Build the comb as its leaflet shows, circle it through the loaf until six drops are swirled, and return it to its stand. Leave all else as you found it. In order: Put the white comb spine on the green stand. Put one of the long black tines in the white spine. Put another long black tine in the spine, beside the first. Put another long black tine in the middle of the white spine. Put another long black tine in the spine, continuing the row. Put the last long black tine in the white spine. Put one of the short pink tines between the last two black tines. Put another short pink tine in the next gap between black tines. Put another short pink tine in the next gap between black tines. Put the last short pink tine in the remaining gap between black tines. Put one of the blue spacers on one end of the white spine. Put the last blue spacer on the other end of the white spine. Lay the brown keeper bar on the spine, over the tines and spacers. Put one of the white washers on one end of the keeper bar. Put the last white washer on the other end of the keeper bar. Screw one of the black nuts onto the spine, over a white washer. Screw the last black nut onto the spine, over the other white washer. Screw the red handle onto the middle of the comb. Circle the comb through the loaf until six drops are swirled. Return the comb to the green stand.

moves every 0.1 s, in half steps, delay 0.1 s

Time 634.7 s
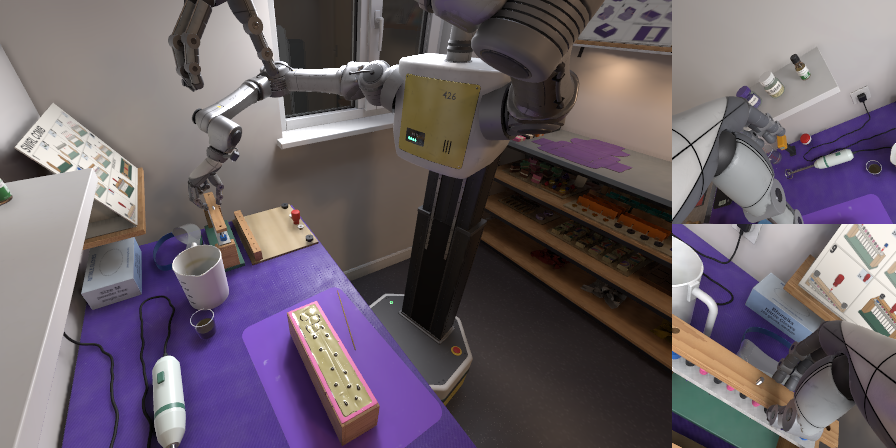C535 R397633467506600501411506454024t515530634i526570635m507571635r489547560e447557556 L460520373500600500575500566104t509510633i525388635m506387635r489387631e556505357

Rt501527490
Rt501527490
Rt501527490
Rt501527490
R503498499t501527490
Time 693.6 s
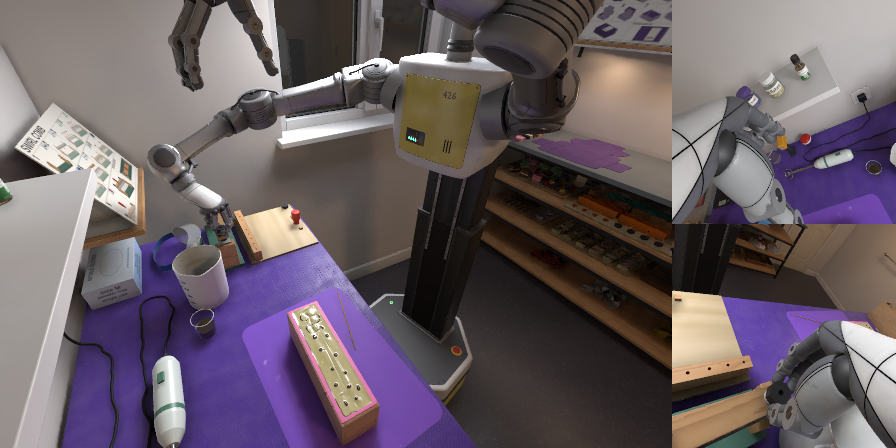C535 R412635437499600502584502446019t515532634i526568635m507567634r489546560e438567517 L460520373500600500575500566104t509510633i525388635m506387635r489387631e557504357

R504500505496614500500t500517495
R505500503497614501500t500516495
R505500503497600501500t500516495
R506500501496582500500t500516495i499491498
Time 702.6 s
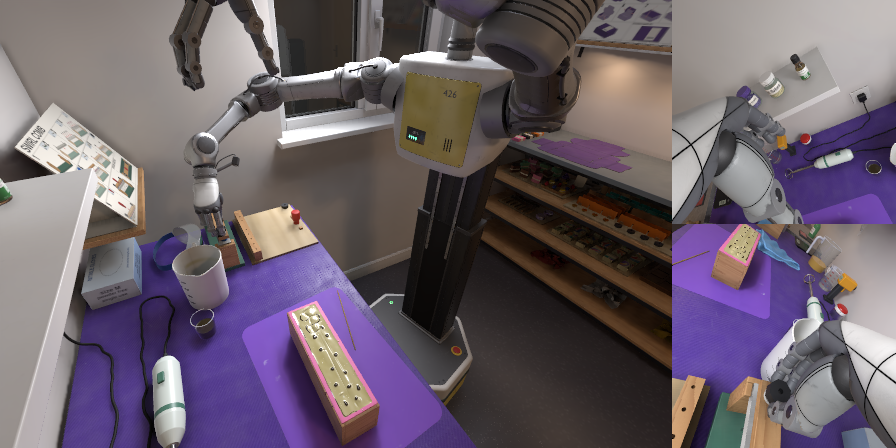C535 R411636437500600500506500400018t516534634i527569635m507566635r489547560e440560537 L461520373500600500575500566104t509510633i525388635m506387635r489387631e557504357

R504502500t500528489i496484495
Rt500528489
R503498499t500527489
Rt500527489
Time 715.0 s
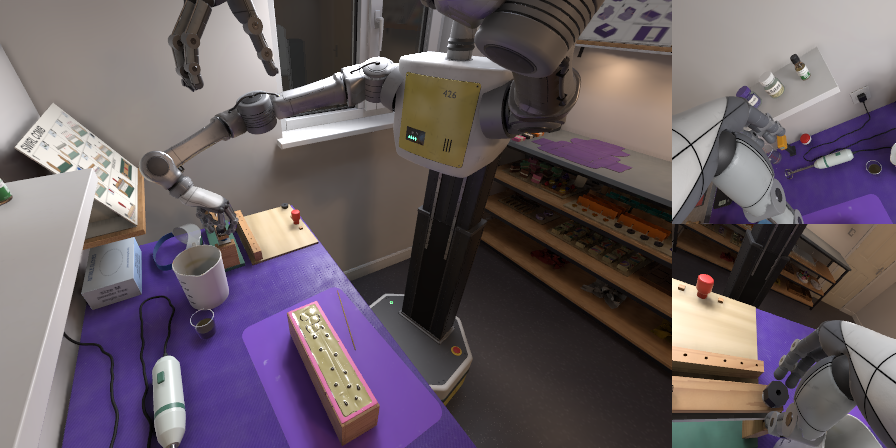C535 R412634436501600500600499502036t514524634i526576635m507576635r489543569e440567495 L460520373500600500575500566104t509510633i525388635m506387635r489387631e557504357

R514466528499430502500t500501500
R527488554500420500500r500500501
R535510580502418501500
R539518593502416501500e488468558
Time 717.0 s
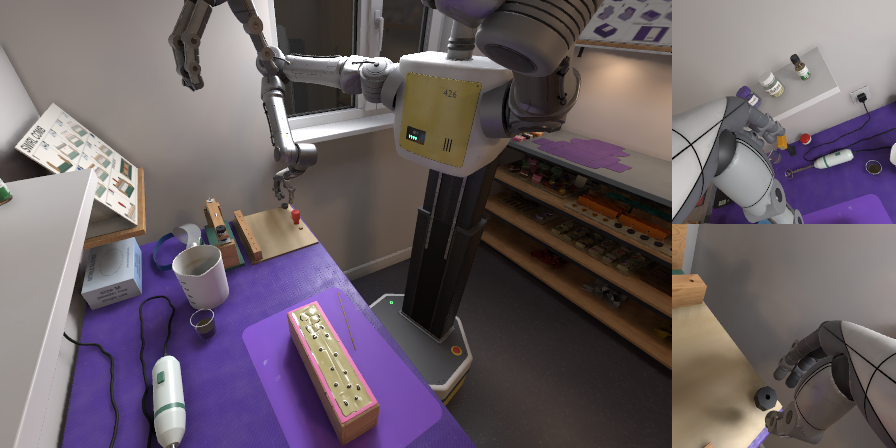C535 R449660518500600500423500564036t514524634i526576635m507577635r489543571e446548554 L460520373500600500575500566104t509510633i525388635m506387635r489387631e557504357

hold
hold
hold
hold
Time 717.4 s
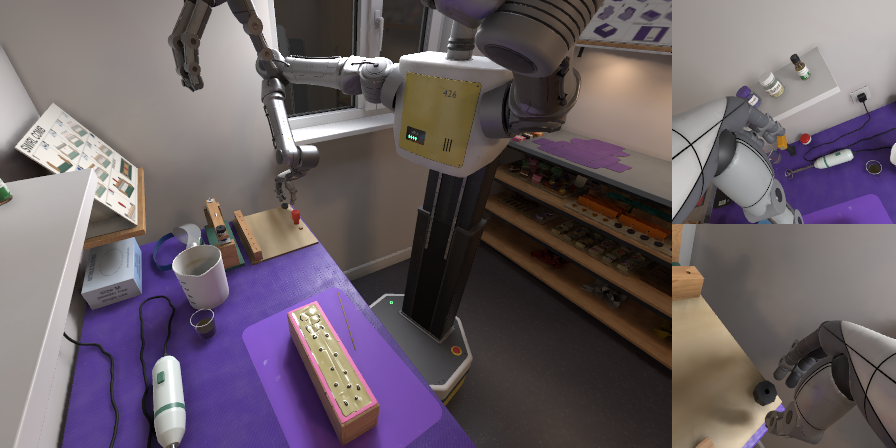C535 R449660519500600500423500564036t514524634i526576635m507577635r489543571e446548555 L461520373500600500575500566104t509510633i525388635m506387635r489387631e557504357

hold
R499498497
R499498497
hold
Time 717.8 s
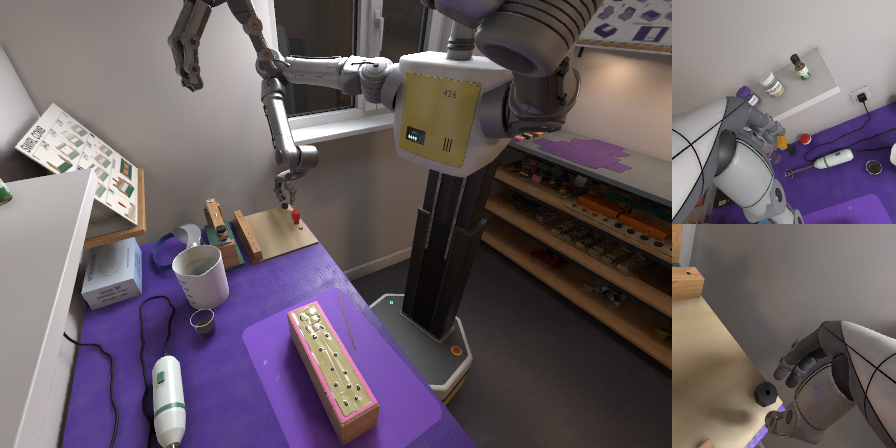C535 R448660518500600500423500564036t514524634i526576635m507577635r489543571e446548554 L460520373500600500575500566104t509510633i525388635m506387635r489387631e557504357

hold
R496506495
R489516491
R492520493
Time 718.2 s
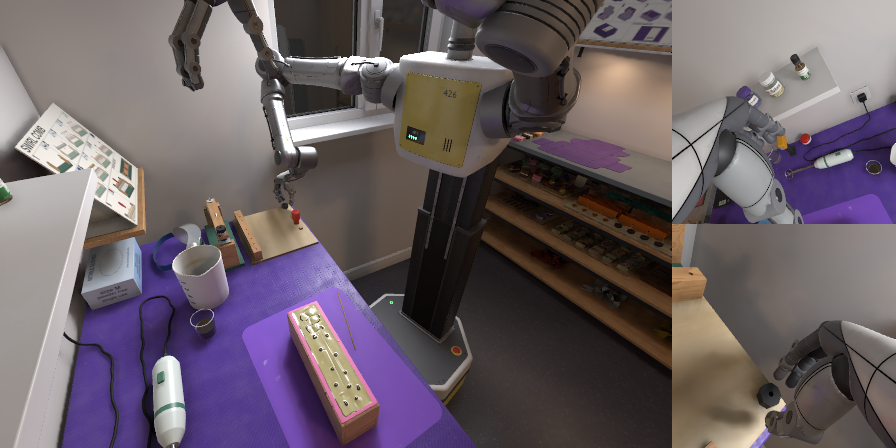C535 R447662517500600500423500564036t514524634i526576635m507577635r489543571e445549553 L461520373500600500575500566104t509510633i525388635m506387635r489387631e557504357

R499518497
R503512499
hold
hold
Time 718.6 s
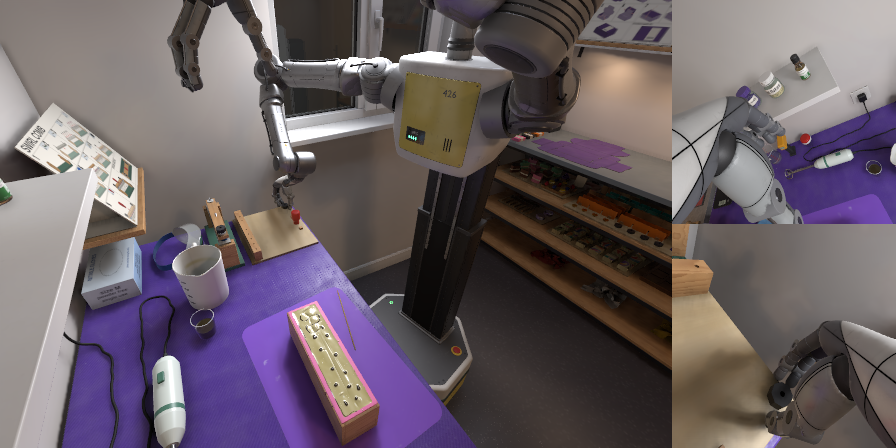C535 R446665517500600500423500564036t514524634i526576635m507577635r489543571e445551552 L460520373500600500575500566104t509510633i525388635m506387635r489387631e557504357

Rt500502500i500499500m500499500
Rt501505500i500495500m500496500
Rm500492500
Rt501504500i500495500m500496500
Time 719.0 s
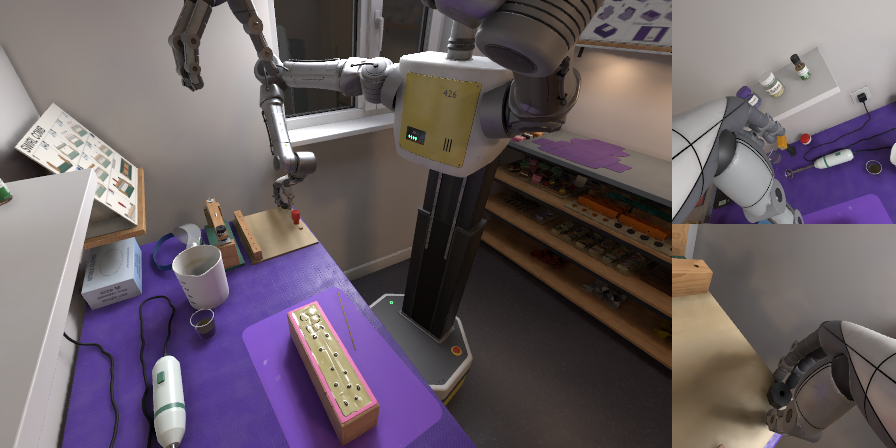C535 R447665517500600500423500564028t515528634i526572635m507572635r489543571e445551552 L460520373500600500575500566104t509510633i525388635m506387635r489387631e557504357

Rt501504500i500495500m500496500
Rm500497500
Rt500502500i499499500m500499500
Rt501508498i499497499m500497499r500500498
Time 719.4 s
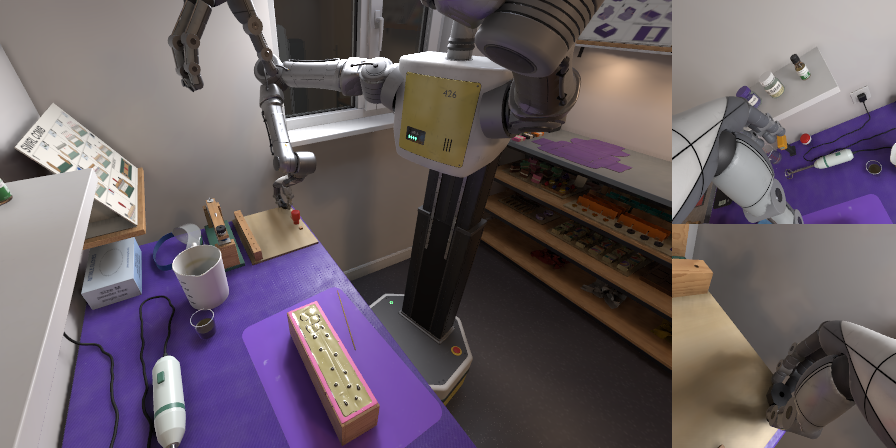C535 R446665517500600500423500564023t515530634i526569636m507569635r489543571e445551552 L460520373500600500575500566104t509510633i525388635m506387635r489387631e557504357

Rt501515496i499494498m500495498r500500497
Rt501516495i499492497m500494497r500500497
R503494499t501516495i499491497m500491497r500500497
R503482499t501515495r500500497
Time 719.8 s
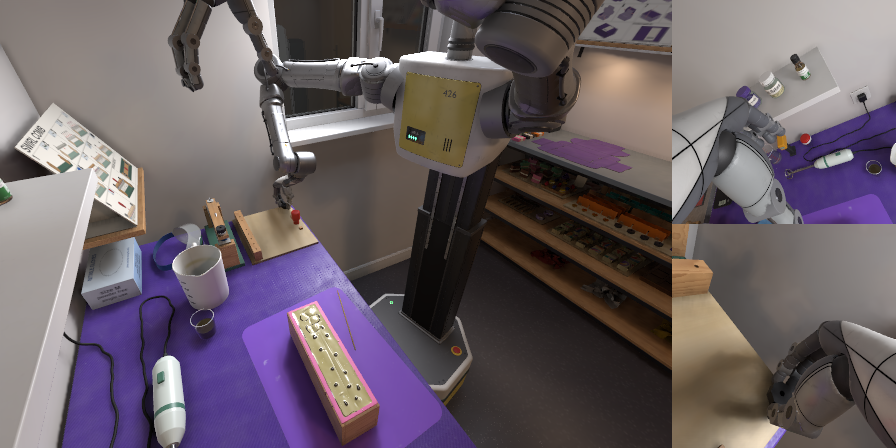C535 R446665517500600500423500564020t516533634i526569635m507569635r489543567e445551552 L460520373500600500575500566104t509510633i525388635m506387635r489387631e557504357

R501468498t501515496r500500497
R495448497t501513497i498492499m500493498r500501497
R486432492t500510498i498494499m500495498r500501497
R472422484t500512497r500501497
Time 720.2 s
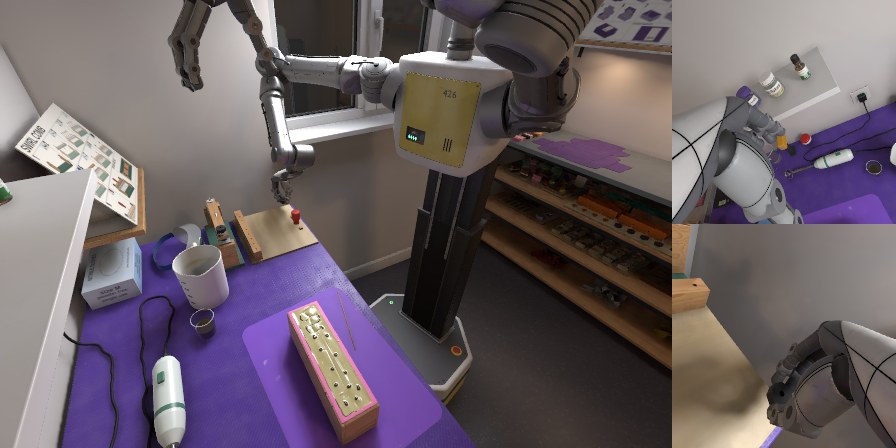C535 R445655516500600500423500564021t515532634i526568636m507569635r489544563e447544556 L460520373500600500575500566104t509510633i525388635m506387635r489387631e557504357

R460420477500496500500t501514496i499493497m500494497
R456438475500484500500t501515496r500501498
R459462479500472500500t501515496r500502499
R457474478500466500500t501514496i499494498
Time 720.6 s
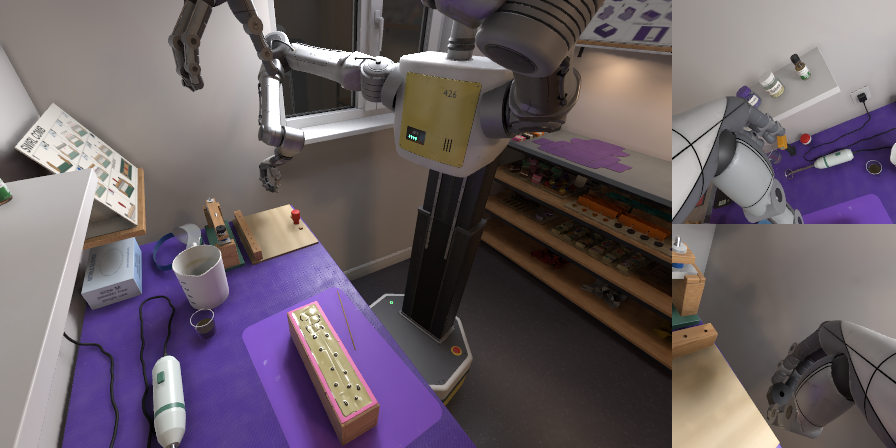C535 R435642511500600500417500555020t515532634i526568635m507569635r489546561e451535561 L460520373500600500575500566104t509510633i525388635m506387635r489387631e557504357

R452476475500464500500t500512497i499494499m499495499
R448478475500464500500t501514496m499494498
R446480474499464502500t501516495i498492498m500493497
R445482471497464501500t501516495m500492497e504486500
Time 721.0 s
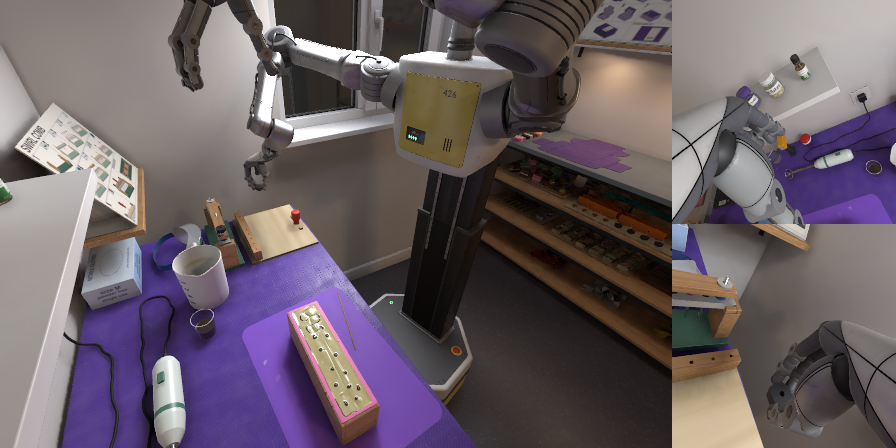C535 R423638506501600501405500531020t516532634i526569636m506569635r489546561e454531564 L460520373500600500575500566104t509510633i525388635m506387635r489387631e557504357

R445482471497464501500t501515495i498491497
R443480470499464502500t501515495
R444482473499464502500t501516495
R444482473497464501500t501516495m500493497
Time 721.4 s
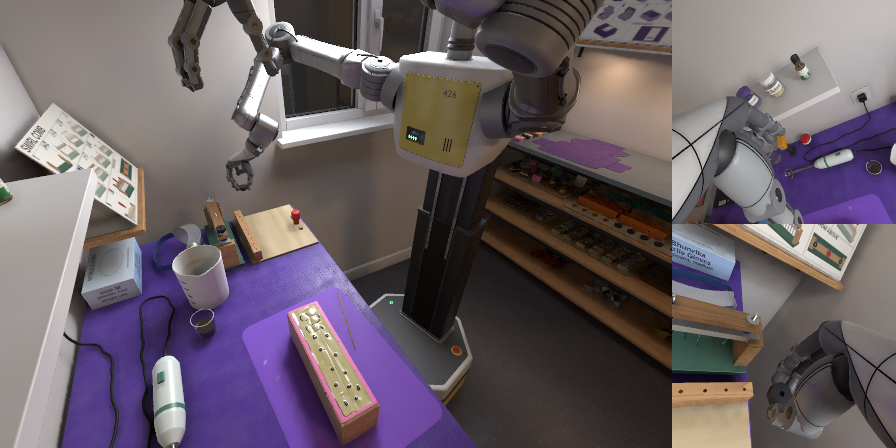C535 R411634499501600501400501504020t516532634i526568635m506568635r489546561e454529564 L460520373500600500575500566104t509510633i525388635m506387635r489387631e557504357

R444482473497464501500t501516495
R444482473499464502500t500516495
R445482471499464502500t500516496
R445482471497466501500t500516496
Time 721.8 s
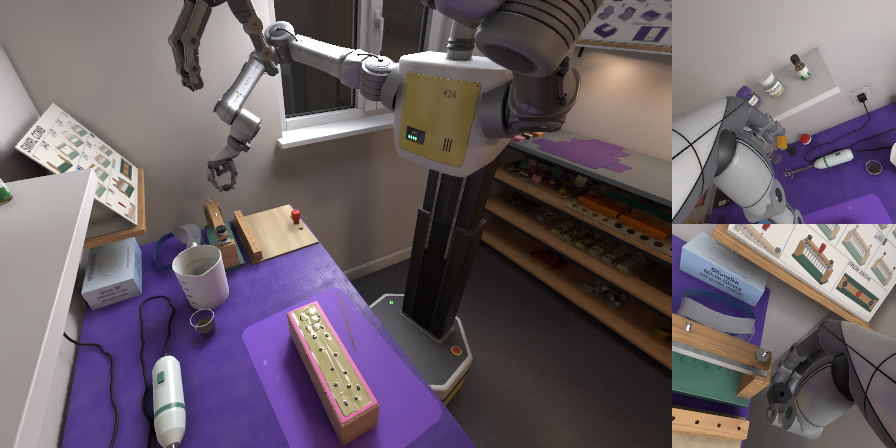C535 R398631493500600501403501477020t516532634i526568635m507568635r489546561e453529563 L460520373500600500575500566104t509510633i525388635m506387635r489387631e557504356

R447482472497466501500t500516496
R457486478497472501500t500516495
R468488484499480502500t500516495
R484492491499490502500t500516495i499492498
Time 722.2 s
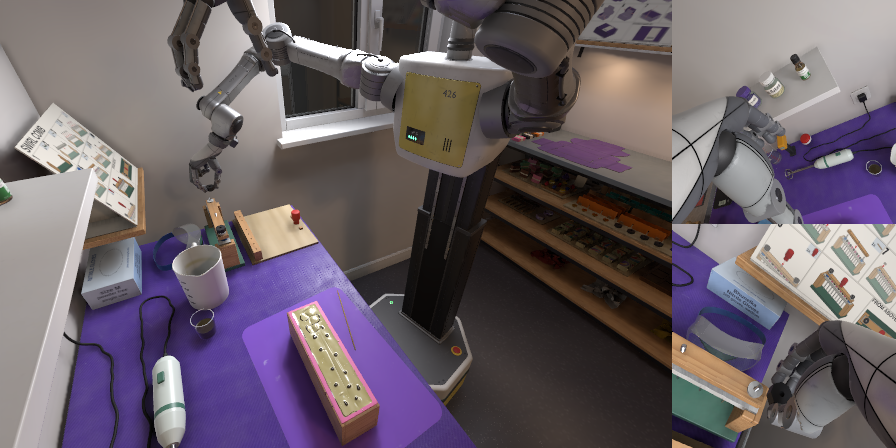C535 R387628488500600501410501457020t516532634i526568635m507568635r489546561e451530560 L460520373500600500575500566104t509510633i525388635m506387635r489387631e557504356

Rt500513496i499493498m500495498r500500499
Rt500512497i499494499
Rt499510497
Rt499511497
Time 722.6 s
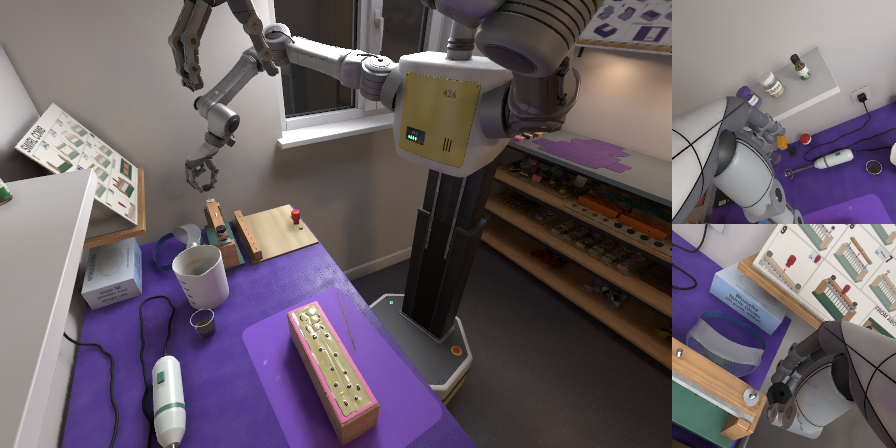C535 R387628488500600500410500456020t516532634i526568636m507569635r489546560e451530560 L460520373500600500575500566104t509510633i525388635m506387635r489387631e557504356

Rt499511497m500495498
R504498500t499511498
R506498501t499510498m500496499
Rt499510497i499495498
Rt499510497
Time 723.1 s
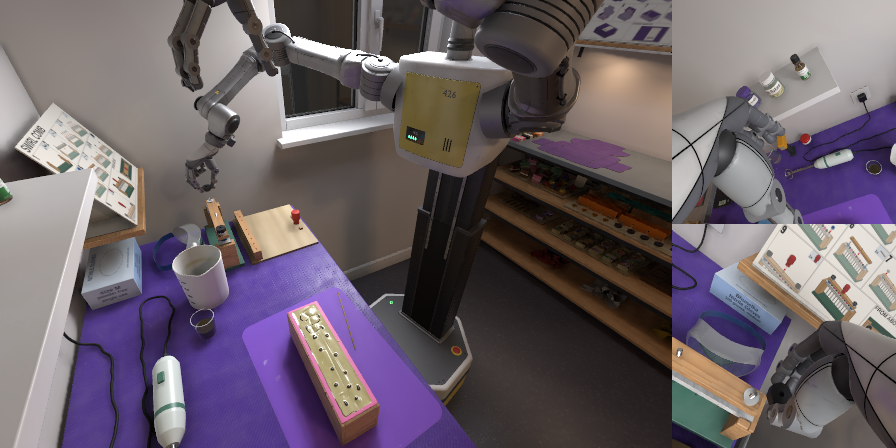C535 R387628488500600500410500456021t515532634i526568636m507569635r489546560e451530560 L460520373500600500575500566104t509510633i525388635m506387635r489387631e557504356

Rt499509498
Rt499509498
R507502492t499511497i499494498m500495498e491498483
R511508481t499511497
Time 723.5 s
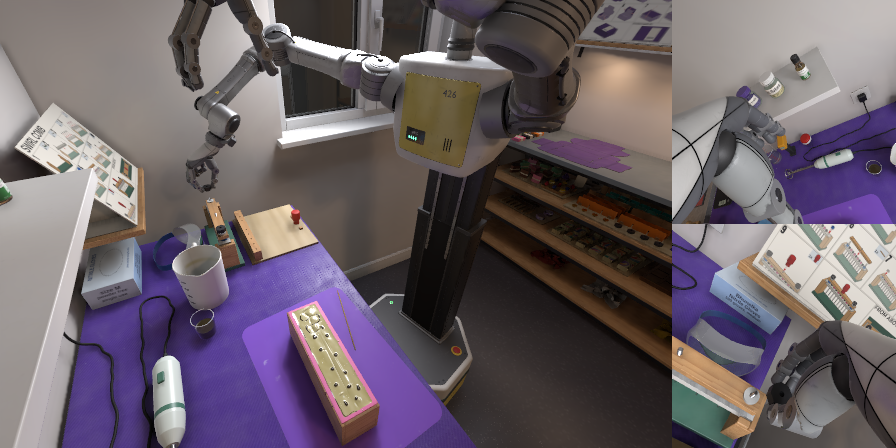C535 R387628488500600500410500456021t515531634i526568635m507569635r489546560e451529559 L460520373500600500575500566104t509510633i525388635m506387635r489387631e557504356

R512510475t499511497
R512512479t499511497
R510510487t499511497
R506504494t499511497
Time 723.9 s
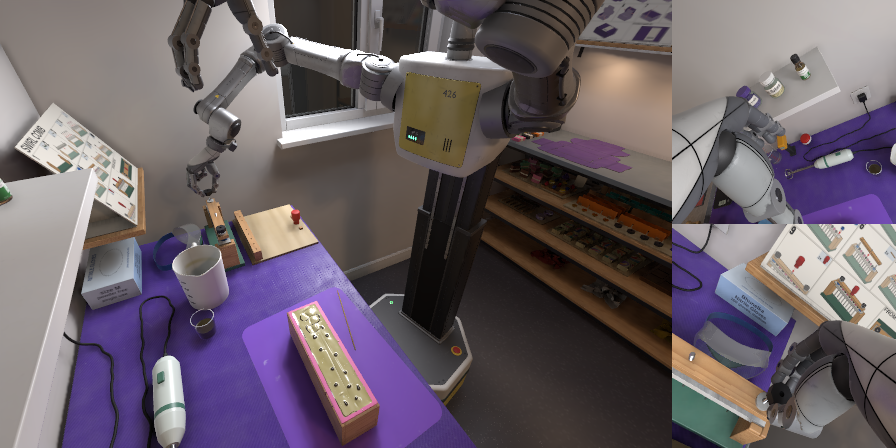C535 R389631483500600500410500456020t515532634i526568635m507568635r489546560e449530556 L460520373500600500575500566104t509510633i525388635m506387635r489387631e557504356

Rt499511497
Rt499511497
Rt499511497
R504500500t499511497
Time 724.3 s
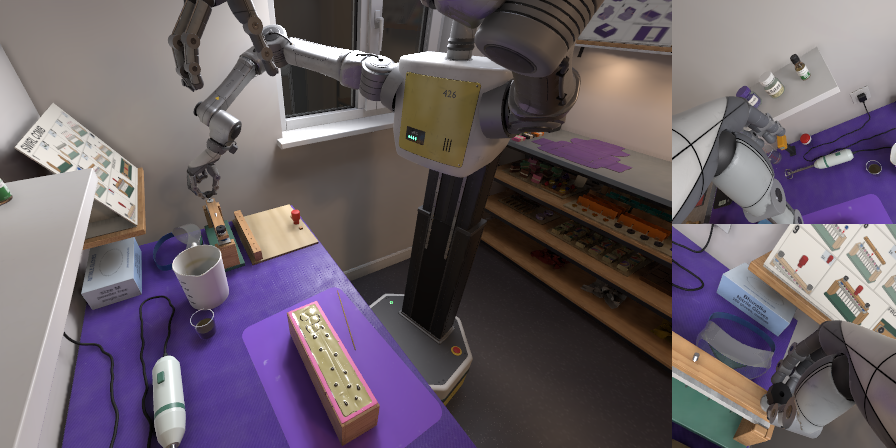C535 R389631483500600500410500456020t515532634i526568635m507568635r489546560e449531555 L460520373500600500575500566104t509510633i525388635m506387635r489387631e557504356

R504504500t499511497
R503506499t499511497
R503506499t499511497
R504508500t499511497
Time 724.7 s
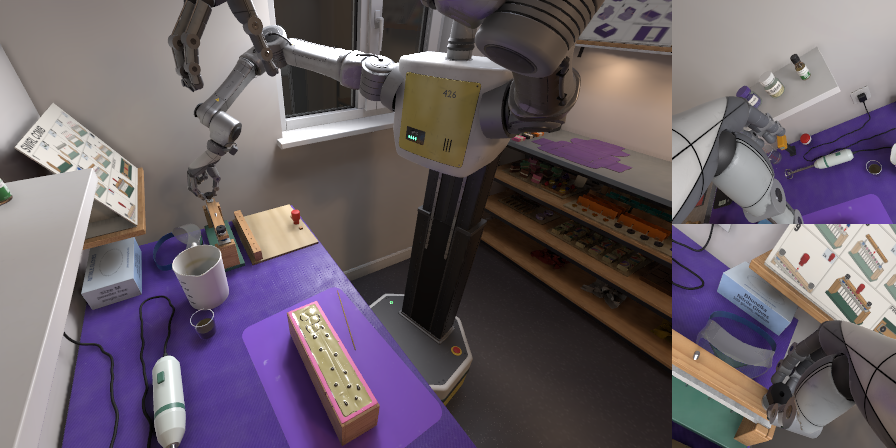C535 R389633483500600500410500456020t515532634i526568635m507568635r489546560e448531555 L460520373500600500575500566104t509510633i525388635m506387635r489387631e557504356

R504508500t499511497
R503504499t499511497
Rt499511497
Rt499514496
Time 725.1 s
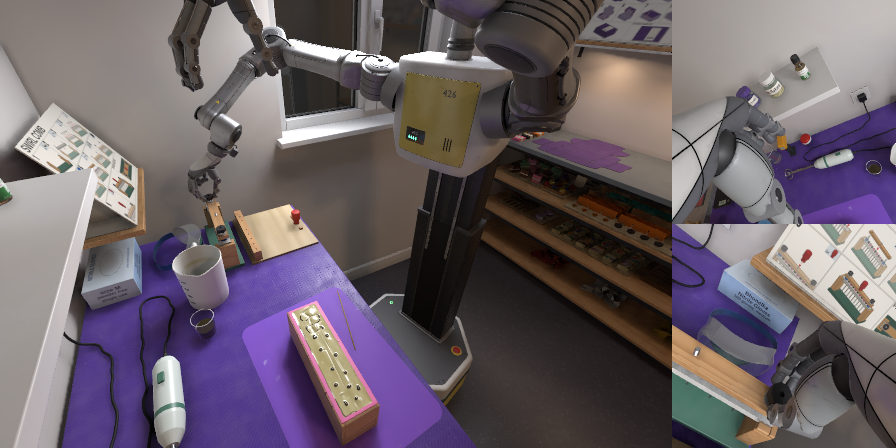C535 R389634483500600500410500456020t515532634i526568635m507568635r489546560e448532555 L461520373500600500575500566104t509510633i525388635m506387635r489387631e557504356

Rt500515495i498493498m500494498
Rt500517495i498492498m500493498
R504500500500498500500t500517495
Rt500516495
R506502501500520500500t500516495e496510495
R506502501500556500500t500516495
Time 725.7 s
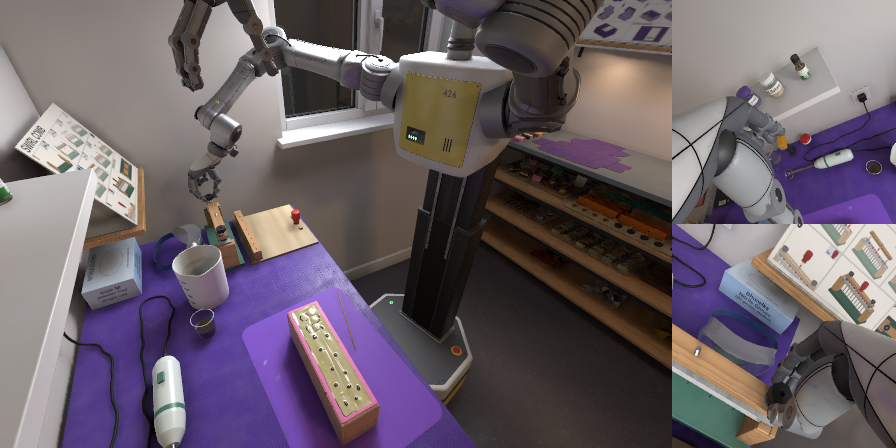C535 R389634483500600500410500457020t516532634i526568635m507568635r489546560e448532555 L460520373500600500575500566104t509510633i525388635m506387635r489387631e557504356

R504502500500582500500t499516495m500493497
R503502499500598500500t499515495
R503502499503610499500t499515495
R503502499503614499500t499516496
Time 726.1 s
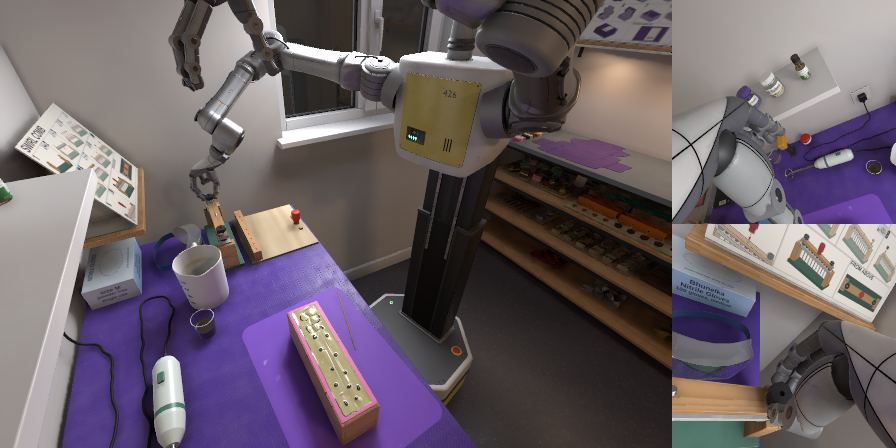C535 R389634483500600498402501519020t516532634i526568635m507568635r489546560e443536544 L461520373500600500575500566104t509510633i525388635m506387635r489387631e557504357

R505502498503612499500t499516496
R504502500503614499500t499516496m500494498
R504502500503614499500t499517495e479536403
R505502498503612499500t500517495
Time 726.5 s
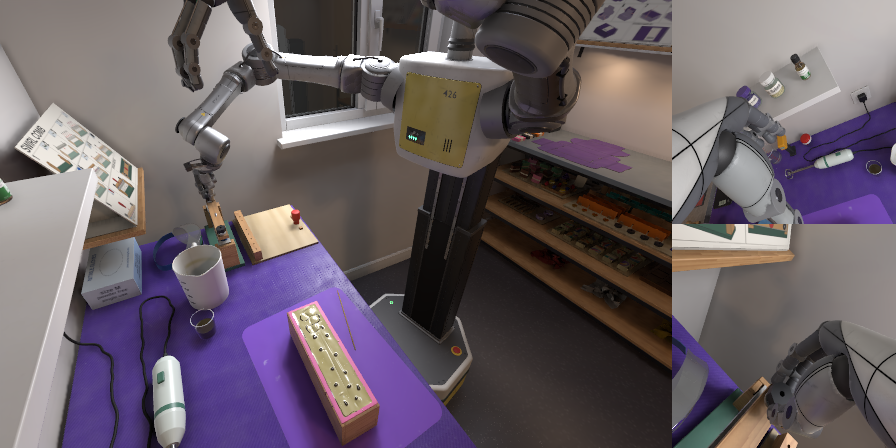C535 R389634483500600499450501586020t515532634i526568635m507568634r489546560e438543527 L460520373500600500575500566104t509510633i525388635m506387635r489387631e557504357

R504502497503612499500t499517495
R503502499501614498500t499516495
R503502499501614498500t499516495
R504502500500612500500t499516495
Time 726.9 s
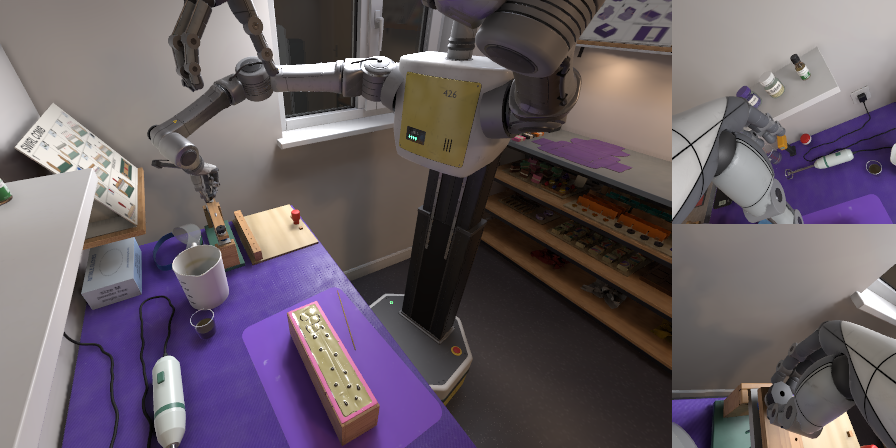C535 R389634483500600500531500595020t516532634i526568635m507568635r489546560e436553513 L460520373500600500575500566104t509510633i525388635m506387635r489387631e557504357

R504502500500612500500t499516495
R504502500500612500500t499516495
R504502500500612500500t499515495
R506502501499612502500t499515495
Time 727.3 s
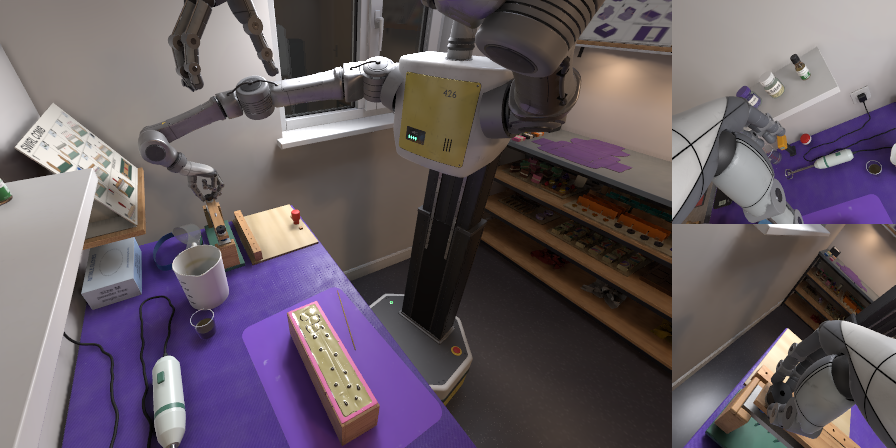C535 R388634483500600501592500540020t516532634i526568635m507569635r489546560e438564507 L460520373500600500575500566104t509510633i525388635m506387635r489387631e557504357

R505504503499614502500t499515495
R504504505497614501500t499516496
R504502505497612501500t499515496
R505502503497614501500t499516496
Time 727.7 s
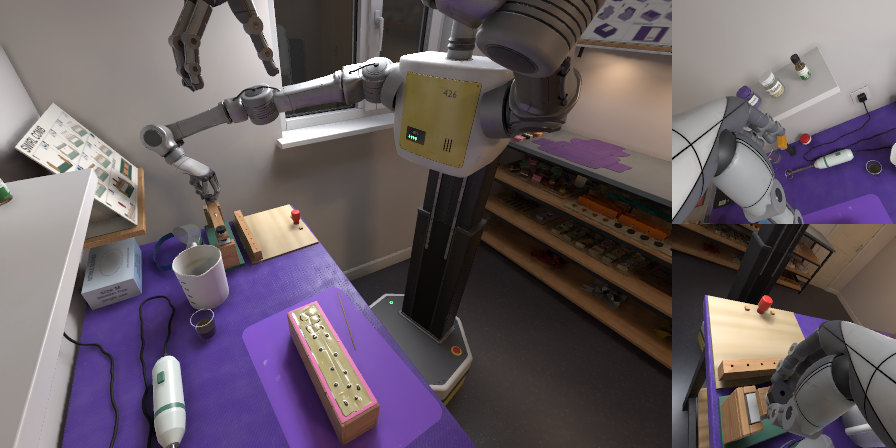C535 R388635483500600501591501459020t516532634i526568635m507568635r489546560e439568527 L461520373500600500575500566104t509510633i525388635m506387635r489387631e557504356

R504502505497614501500t499516496
R504502505497614501500t499516496
R505502503497614501500t499516496
R505502503497614501500t499515495
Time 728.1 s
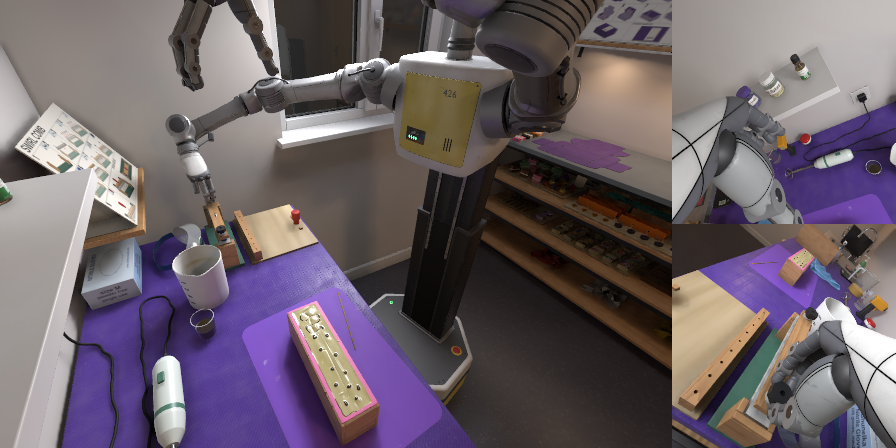C535 R388635483500600502529502404020t516532634i526568635m507568635r489546560e447564555 L461520373500600500575500566104t509510633i525388635m506387635r489387631e557504356

R505502503497606501500t499515495
R505502503495566502500t499515496
Rt499515496
R504502500497504501500t499516496
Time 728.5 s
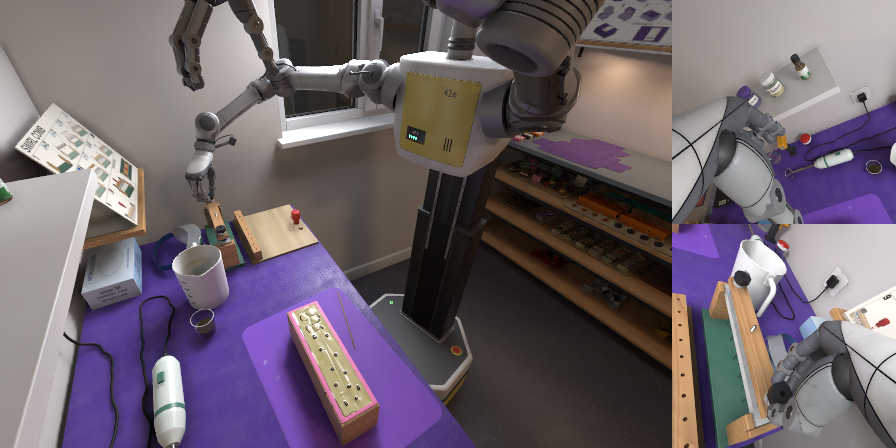C535 R389635483500600500469500405020t516532634i526568635m507568635r489546560e452556565 L461520373500600500575500566104t509510633i525388635m506387635r489387631e557504356

Rt499516495
Rt499516495
R504496500t499515496
Rt499515496
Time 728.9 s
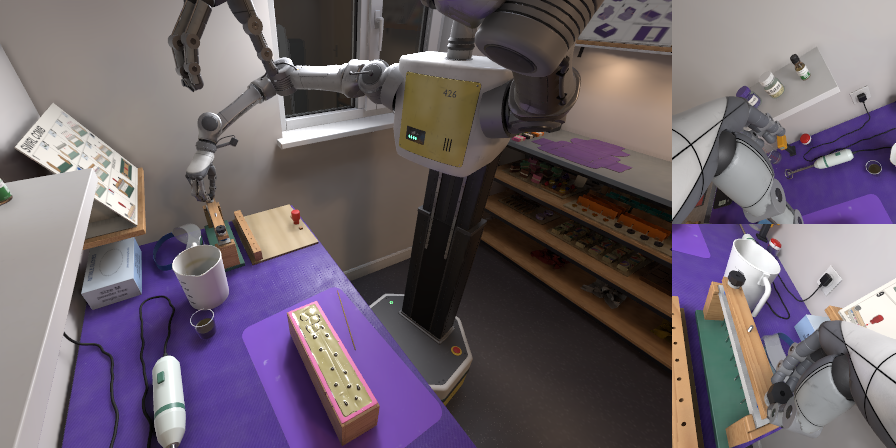C535 R389634483500600499469499405020t516532634i526568635m507569635r489546560e452556565 L460520373500600500575500566104t509510633i525388635m506387635r489387631e557504356

R503498499t499515495
Rt499515495
R504496500t499515496
Rt499515496
Rt499515496
Rt499515496
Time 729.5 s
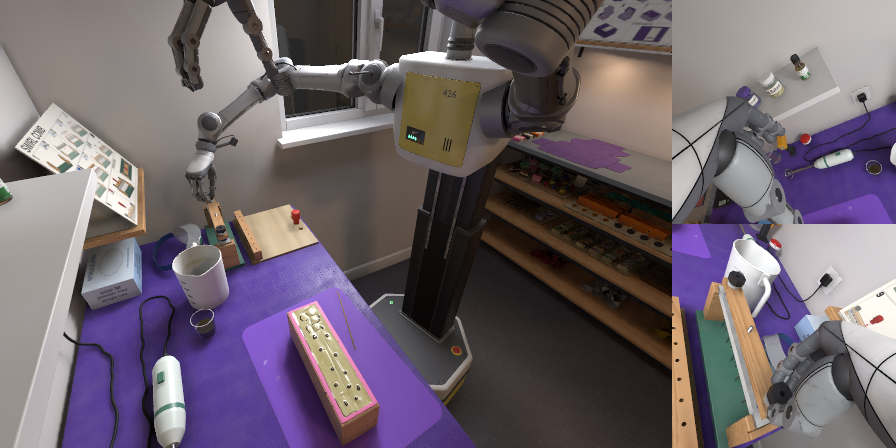C535 R389634483500600499469499405020t516532634i526568635m507569635r489546560e452556565 L460520373500600500575500566104t509510633i525388635m506387635r489387631e557504356

Rt499515496
Rt499507498i499496499m500497499
Rt500499500i500501500m500499500
Rm500501500
Ri500501500
Rt500499500i500501500m500501500
Ri500501500m500502500
Rt499495500i500506500m500506500r500499501
Rm500506500r500498505
Rt500497500i499504500m500503500r500499506
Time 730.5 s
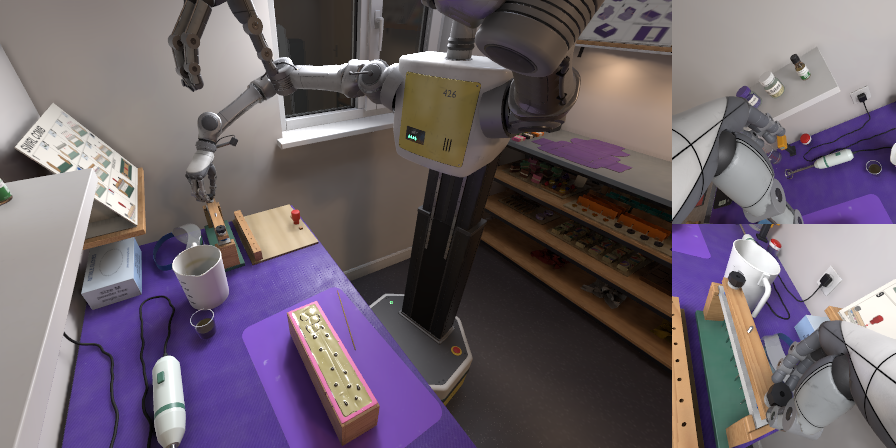C535 R389634483500600499469499405030t515527634i526574636m507574635r489546560e452556565 L460520373500600500575500566104t509510633i525388635m506387635r489387631e557504356

Rr500499506
R503498499502472501500r500499506
R502500501502426501500r500499505
R502502501501396498500
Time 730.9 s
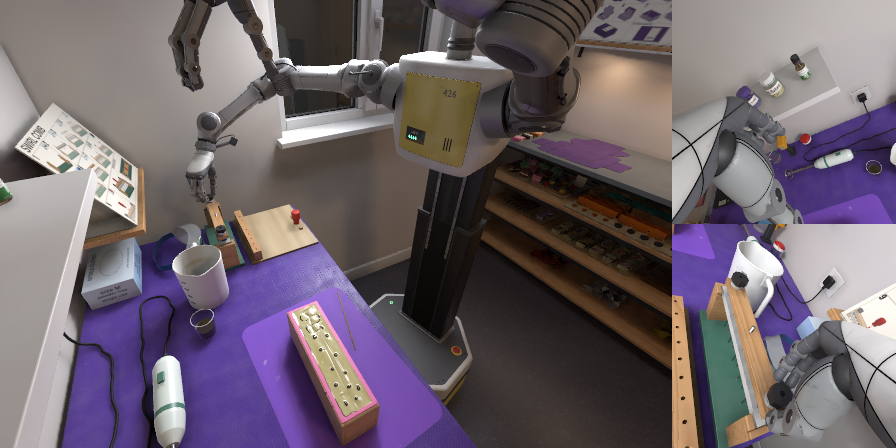C535 R389634484500600500484500401034t514526634i525576636m507576635r489544569e450561562 L461520373500600500575500566104t509510633i525388635m506387635r489387631e557504356

R501500498501388498500
R502498497500388500500
R505496496502386501500
R506494497504386500500
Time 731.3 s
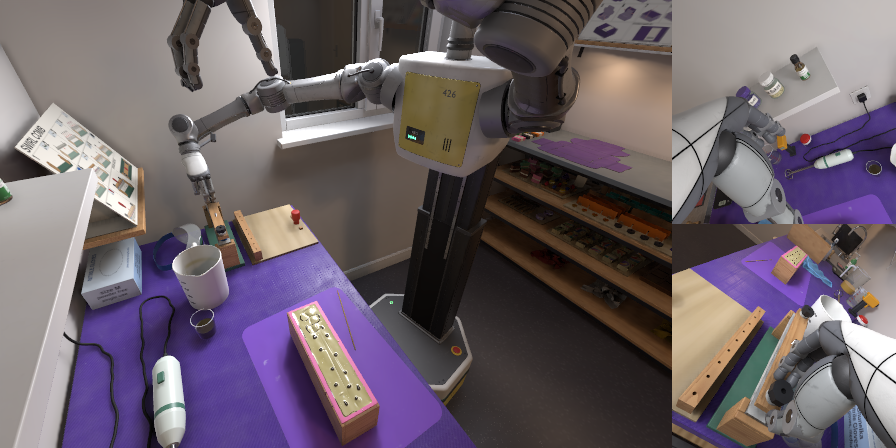C535 R388635484500600499562499422034t514526634i525576636m507576635r489544571e442569538 L460520373500600500575500566104t509510633i525388635m506387635r489387631e557504356

R506492497504388500500
R506492497504388500500
R505492498504388500500
R507492499504388500500
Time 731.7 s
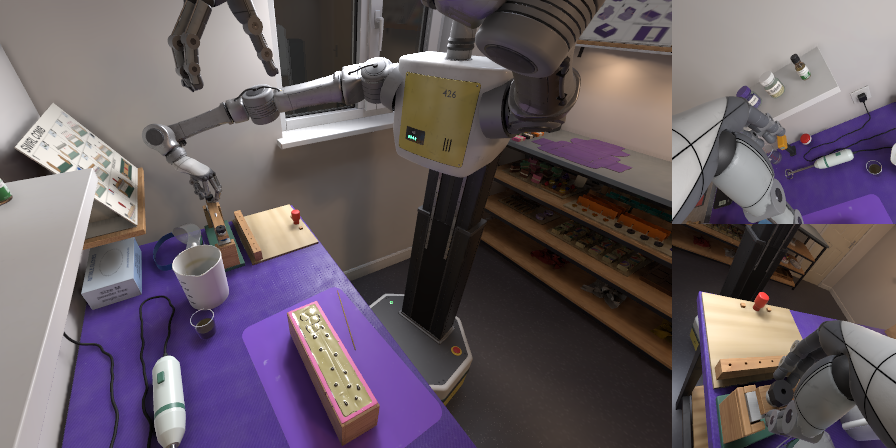C535 R388635483500600498600500495034t514526634i525576636m507576635r489544571e438567511 L460520373500600500575500566104t509510633i525388635m506387635r489387631e557504356

R509494500503386502500
R508494502503388502500
R505494503503388502500
R503494502503388502500
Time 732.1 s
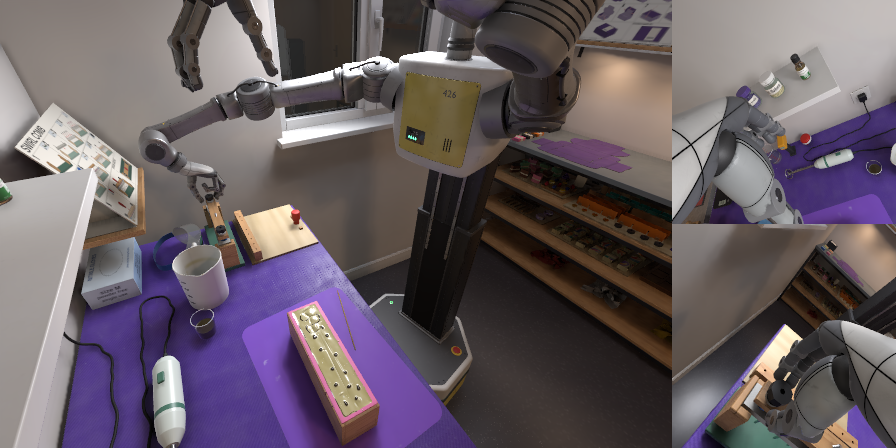C535 R389635483500600499570501571034t514526634i525576636m507576635r489544571e437557512 L460520373500600500575500566104t509510633i525388635m506387635r489387631e557504356

R504496500502388501500
R504496500502388501500
R505496503502388501500
R505496503500390500500
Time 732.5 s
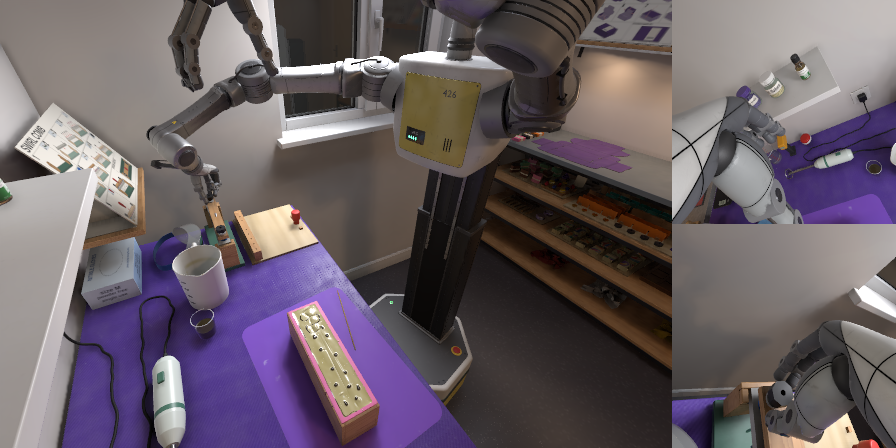C535 R389635483500600500492500600034t514526634i525576636m507576635r489544571e437546522 L460520373500600500575500566104t509510633i525388635m506387635r489387631e557504356

R504496500500390500500
R504496500499390502500
R504496500497390501500
R503496502498390499500e526472577
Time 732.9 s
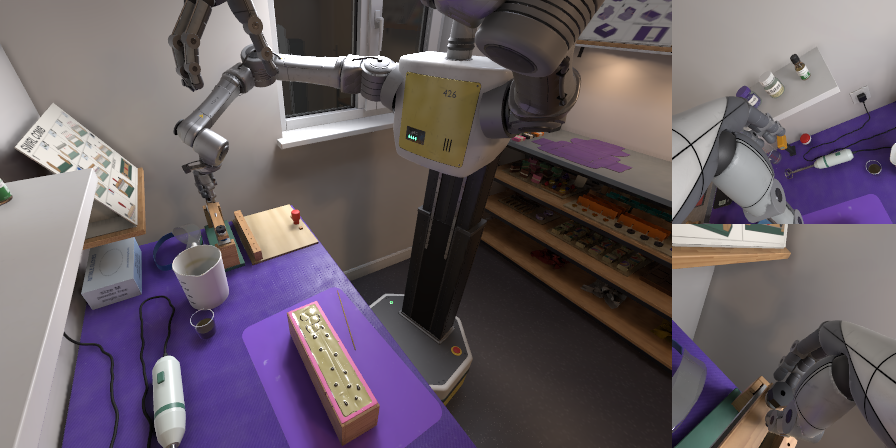C535 R389635483500600500420500560034t514526634i525576636m507576635r489544571e441539539 L460520373500600500575500566104t509510633i525388635m506387635r489387631e557504357

R503496502498390499500
R503496502497396501500
R503498504497408501500
R501498503496420500500t500501500i500498500m500499500e516488529
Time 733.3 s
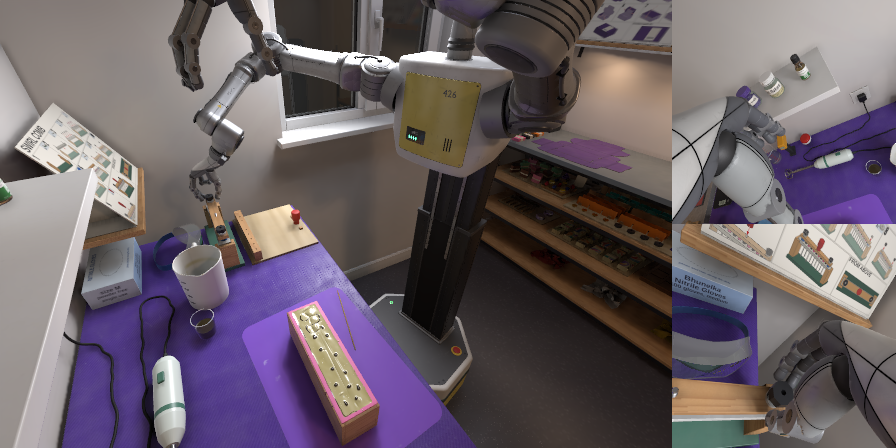C535 R389635483500600502401501484034t514526634i525576636m507576635r489544571e447534553 L460520373500600500575500566104t509510633i525388635m506387635r489387631e557504356

R499494502496450500500t501505500i500494500m500495500
hold
R500496500497498501500t501504500i500494500m500495500
Rt501504500i500499500m500495500
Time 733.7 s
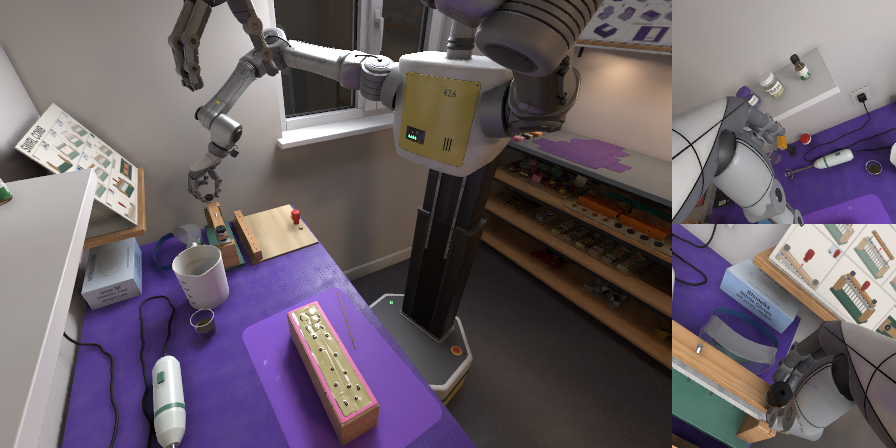C535 R389635483500600501411500455025t515530634i526571636m507571635r489544571e448533555 L460520373500600500575500566104t509510633i525388635m506387635r489387631e557504356

hold
Rt500505499i499496499m500498499
R504498500t501510497i499491498m500496498r500500497
R504498500500504500500t501511497
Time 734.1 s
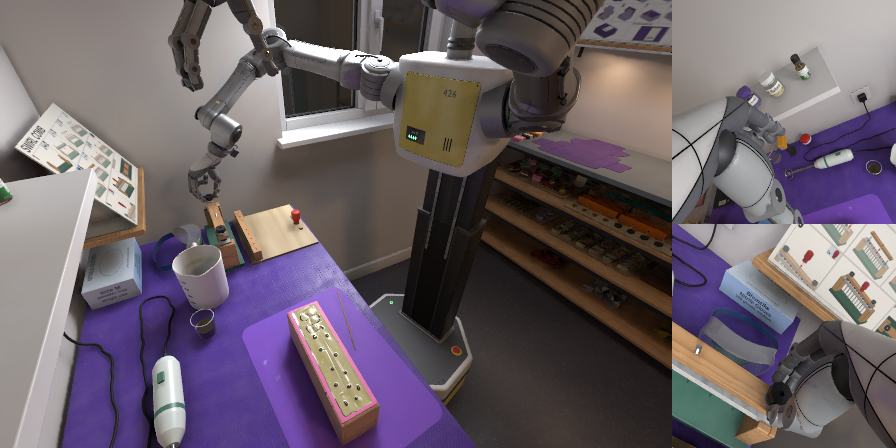C535 R389635484500600500411500455022t515531634i526570636m507569636r489544571e448533556 L460520373500600500575500566104t509510633i525388635m506387635r489387631e557504356

R505500498501534498500t501511497i499491498m500494498r500500497e492512489
R505500498500570500500t501511497r500500497
R505500498500592500500t501513497i498491498m499494498r500500497
R504500497502604501500t501514496i498490497m499493497r500501497
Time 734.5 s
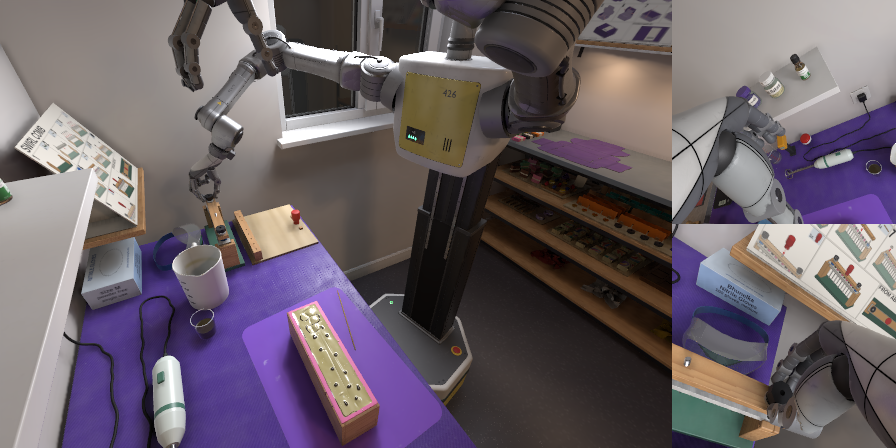C535 R389635484501600499401500488020t516532634i526569636m507569635r489544566e446535551 L460520373500600500575500566104t509510633i525388635m506387635r489387631e557504356

R504500497502610501500t501516495i498489496r500501497
R504500497503612499500t501515496i498489497r500501497
R504500497503614499500t501515496i499490497r500501497
R505500498503614499500t501516495e474540403
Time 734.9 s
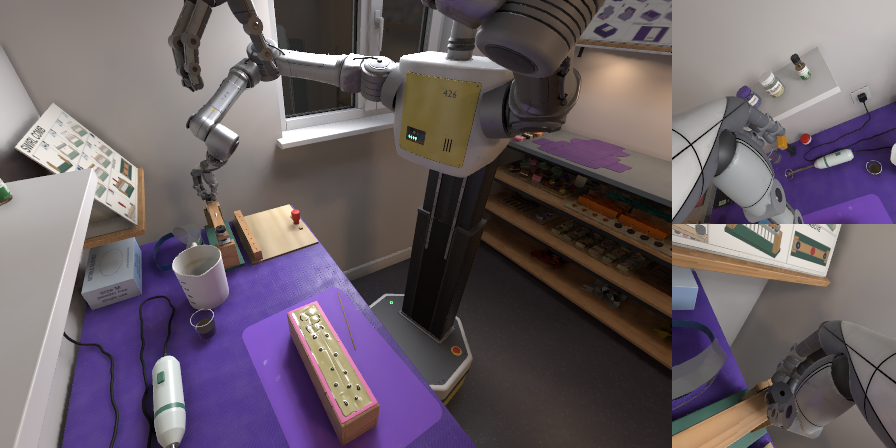C535 R389635483500600499423501564020t516532634i526569636m506568635r489545562e439542535 L460520373500600500575500566104t509510633i525388635m506387635r489387631e557504357

R505500498503612499500t501515495r500501498e480534401
R503500499503614499500t501515496m500495499r500501499
R503500499503614499500t501515496
R503500499501612498500t501516495i497490497m500495498
